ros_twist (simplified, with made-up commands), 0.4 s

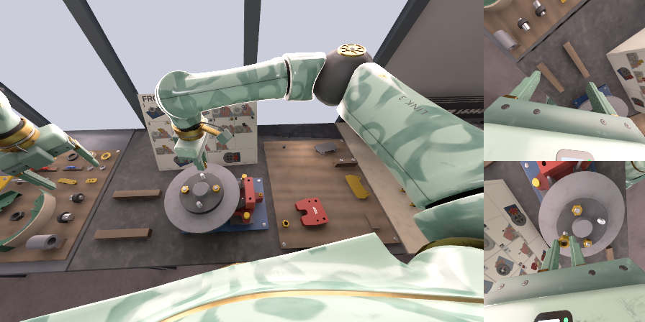R 412 42 195, -1 0 -100, -95 32 1, 20. L 430 368 220, 0 0 -100, 53 -85 0, 89. Base. Head -12 54. Camera 124 -14 576, 57 -12 -81, -21 -98 0

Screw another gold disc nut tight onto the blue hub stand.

right_twist: {linear: {x: 0.004, y: 0.020, z: -0.073}, angular: {x: 0.00, y: 0.00, z: 0.13}}
right_gripper: {position: 0.000}
left_twist: {linear: {x: 0.000, y: 0.000, z: 0.000}, angular: {x: 0.00, y: 0.00, z: 0.00}}
left_gripper: {position: 0.089}
cmd_vel: {linear: {x: 0.000, y: 0.000}, angular: {z: 0.000}}
head: {pan: 0.00, tilt: 0.00}
